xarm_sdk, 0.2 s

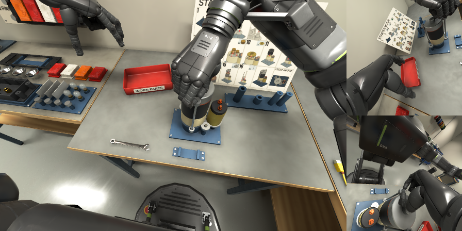R 342 9 1018, -10 6 -99, -86 49 12, 2, tips 18 33 106, 19 56 109, 6 43 74, -10 40 66, -22 39 60. L 458 278 1064, 0 -1 -100, -57 82 -1, 94, tips 15 8 124, 24 -101 125, 6 -102 125, -10 -41 66, -21 -39 59. Base. Camera 139 16 1267, 53 11 -84, 17 -98 -2
right.set_servo_cartesian([341.6, 8.7, 1018.3, 173.0, 0.1, -119.6])
right.set_gripper_position(17)
right.move_thumb(18.1, 32.5, 106.4)
right.move_index(18.9, 55.6, 108.8)
right.move_middle(6.5, 43.3, 74.1)
right.move_ring(-10.2, 40.2, 66.3)
right.move_little(-21.5, 39.2, 59.8)
left.set_servo_cartesian([457.8, 277.9, 1064.2, -179.5, -0.1, -145.3])
left.set_gripper_position(835)
left.move_thumb(14.9, 7.8, 124.2)
left.move_index(24.0, -101.4, 125.4)
left.move_middle(6.1, -101.6, 125.1)
left.move_ring(-9.6, -40.7, 66.1)
left.move_little(-20.9, -39.5, 59.4)
base.move(0.0, 0.0, 0.0)

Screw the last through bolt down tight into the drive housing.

right.set_servo_cartesian([342.4, 8.7, 1017.4, 173.0, 0.0, -129.6])
right.set_gripper_position(0)
right.move_thumb(18.1, 37.0, 104.4)
right.move_index(18.8, 53.3, 105.7)
right.move_middle(6.5, 43.3, 72.1)
right.move_ring(-10.2, 40.2, 64.3)
right.move_little(-21.0, 39.2, 57.8)
left.set_servo_cartesian([457.7, 277.9, 1064.2, -179.6, -0.1, -145.3])
left.move_thumb(14.9, 7.7, 124.3)
left.move_index(23.9, -100.9, 125.3)
left.move_middle(6.1, -101.8, 125.1)
left.move_ring(-9.6, -40.8, 66.2)
left.move_little(-20.7, -39.5, 59.4)
base.move(0.1, 0.0, 0.0)
